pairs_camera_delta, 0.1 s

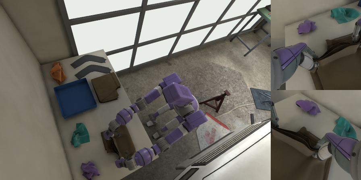R -211 427 1371, 22 43 88, -87 49 -2, 0, tips 14 41 124, 22 54 126, 4 56 125, -13 50 122. L -125 583 1304, 2 5 100, 89 -45 1, 0, tips 15 -44 123, 24 -56 126, 2 -52 125, -13 -47 122. Base. Camera 1469, 15 -46 -87

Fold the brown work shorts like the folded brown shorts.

R: position x=+0 y=+0 z=+0 thumb thumb_x=+6 thumb_y=+33 thumb_z=-18 index index_x=-3 index_y=-22 index_z=-11 middle middle_x=+1 middle_y=-9 middle_z=-4 | L: position x=+0 y=+0 z=+0 grip=+1 thumb thumb_x=+5 thumb_y=-30 thumb_z=-17 index index_x=-5 index_y=+23 index_z=-10 middle middle_x=+2 middle_y=+10 middle_z=-5
